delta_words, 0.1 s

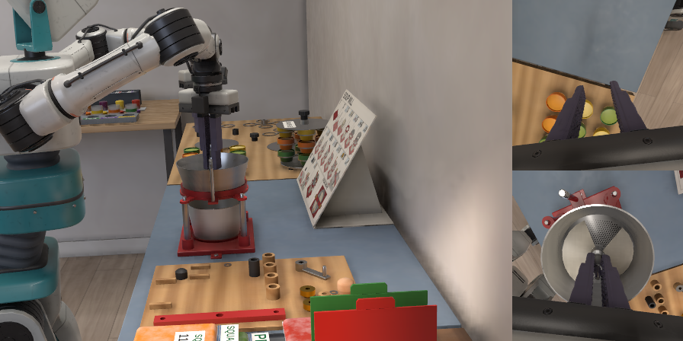R -116 390 1552, 0 100 0, 88 0 -47, 11. L -160 393 1993, 1 100 0, -89 1 -45, 40. Base. Camera 571, -1 26 97, 100 4 0

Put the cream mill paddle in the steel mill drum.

R down 1 open 13 L right 0 B500500500
